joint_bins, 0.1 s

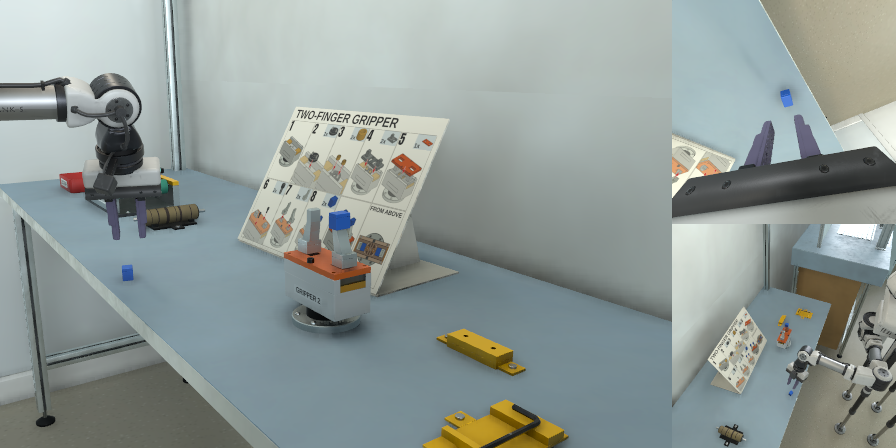R joints -107 99 86 112 -81 -84 103, 558 420 886, 12 31 -94, -94 34 -1, 29. Torso joints 550. Base. Camera 263 -594 1141, 55 80 -24, 82 -57 0

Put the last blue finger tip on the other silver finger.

128 126 131 128 132 129 125 68 128 128 128 128
